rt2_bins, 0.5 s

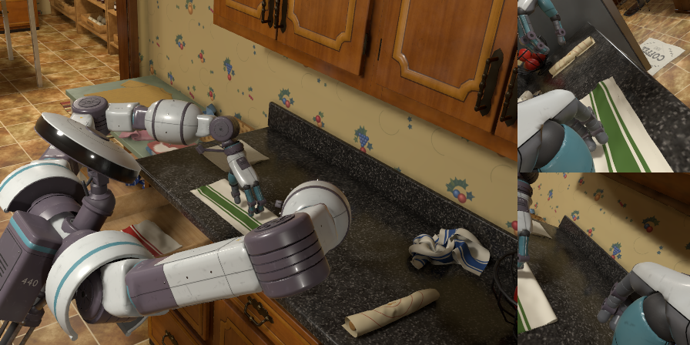R 713 -202 1059, 26 17 -95, 79 53 31, 40, tips 21 28 153, 30 88 155, 6 88 155. L 709 135 947, 12 0 -99, -2 100 -1, 62, tips 21 -17 153, 30 -99 154, 6 -99 155. Base. Camera -305 -1171 1957, 55 68 -47, 79 -60 6

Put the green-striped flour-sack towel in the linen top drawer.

0 128 128 128 128 128 128 170 128 128 128 128 128 128 128 128 128 128 128 122 128 128 128 121 128 128 128 128 128 128 128 128 128 128 128 128
